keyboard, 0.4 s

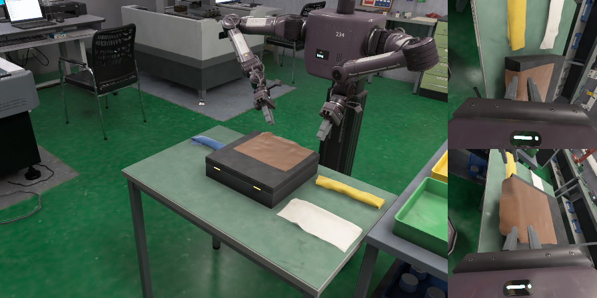R 199 652 1427, 20 57 -80, -52 -63 -58, 21. L 381 654 1295, -45 75 -48, -51 -66 -56, 20. Base. Camera 797, 1 48 88, 100 -1 0

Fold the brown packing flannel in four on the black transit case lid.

R> a10 r19 s1 i13 e2 l5 z11 L> a5 r21 s6 i7 l7 z13
